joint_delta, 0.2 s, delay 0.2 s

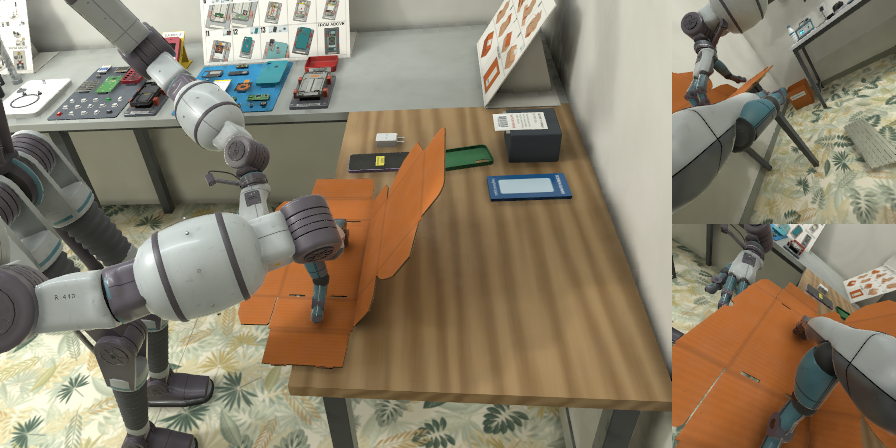R joints 30 32 -27 89 68 -76 -65, 595 -192 751, 1 -3 -100, 11 99 -2, 119, tips 21 -44 130, 30 160 130, 6 161 131. L joints 18 37 -52 98 77 -29 -59, 414 6 640, 9 -30 -95, -28 91 -32, 35, tips 72 -128 92, 37 -178 119, 6 -190 126. Torso joints 551. Base. Camera 748 -985 1531, -12 77 -62, 99 6 -11

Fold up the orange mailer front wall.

R515495473497456486532500t500500500i500500500m498498504 L501521511552458483564501t501500500i500499500m500500500 T499 B500500500
